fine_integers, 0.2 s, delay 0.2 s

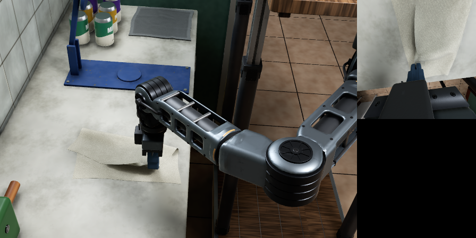R 398 -515 44, 0 0 -100, -100 -2 0, 2. Camera 1172 -440 878, -75 -2 -66, -6 100 4
39804,-51499,4410,22439,-21978,102,185

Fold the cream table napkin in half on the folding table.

41266,-47121,3015,22449,-21981,69,0
